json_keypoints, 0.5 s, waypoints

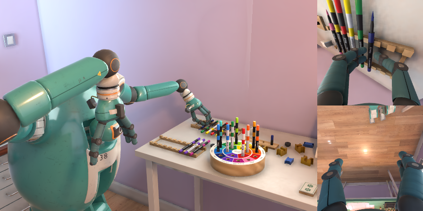R 303 -189 334, 0 0 -100, 18 98 -1, 126, tips 0 -75 146, 12 74 147, -12 74 147. L 219 773 29, 54 8 -84, -84 16 -52, 16, tips 0 17 145, 12 -16 146, -12 -16 147. Base. Camera 829 -924 764, -44 84 -33, 89 45 -5
{"right": {"points": [302.9, -188.2, 454.2, 289.7, -260.7, 334.6, 315.5, -116.9, 333.8], "thumb": [0.0, -74.9, 145.6], "index": [11.5, 73.6, 146.7], "middle": [-11.5, 73.6, 146.7]}, "left": {"points": [154.2, 763.8, 130.3, 203.6, 776.0, 20.2, 233.6, 770.3, 38.7], "thumb": [0.0, 17.0, 145.3], "index": [11.5, -15.7, 146.3], "middle": [-11.5, -16.0, 146.5]}, "base": [0.0, 0.0, 0.000]}

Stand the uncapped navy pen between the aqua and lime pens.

{"right": {"points": [302.8, -188.3, 454.4, 289.5, -260.9, 334.9, 315.2, -117.1, 333.8]}, "left": {"points": [157.4, 763.7, 125.3, 210.1, 775.3, 17.2, 233.4, 770.9, 31.7], "thumb": [0.0, 12.8, 145.2], "index": [11.5, -11.7, 146.3], "middle": [-11.5, -11.0, 146.5]}, "base": [-0.1, 0.0, 0.000]}
